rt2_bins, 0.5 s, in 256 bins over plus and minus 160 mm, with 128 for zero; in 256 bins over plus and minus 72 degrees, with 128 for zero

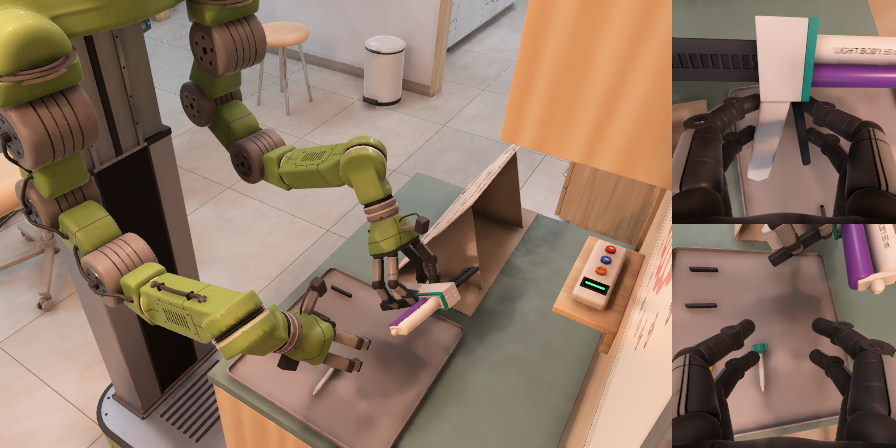R 522 -67 870, 19 69 -70, 98 -10 17, 54, tips 19 -35 147, 18 35 146, -18 35 147, -18 -35 146. L 575 90 883, 57 -19 -80, -22 -97 8, 34, tips 18 22 145, 18 -27 147, -18 -36 147, -18 30 145. Base. Camera 850 -582 1597, -43 66 -61, 83 55 0

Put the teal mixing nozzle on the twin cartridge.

0 112 110 93 151 141 142 145 128 128 128 128 128 128 128 128 128 128 128 128 128 128 128 128 128 128 217 128 128 128 128 128 128 128 128 128 128 128 128 128 128 128
